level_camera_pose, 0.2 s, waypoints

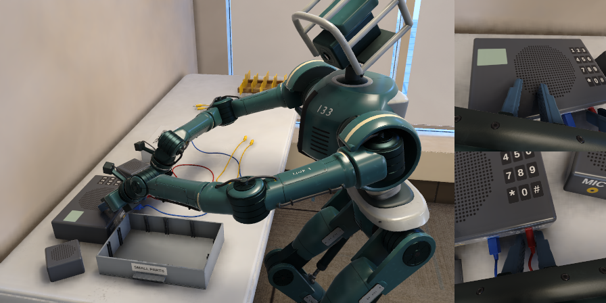R -284 750 1181, -48 87 13, 23 -2 97, 19. L -369 708 1064, -67 59 44, 55 0 84, 26. Base. Camera 1525, -2 46 89, 100 4 0
R429688545452587513523498597019 L408677516433559544555500584026 B500500500

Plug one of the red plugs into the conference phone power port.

R429688545452587513523498597026 L408683515436564543555499584026
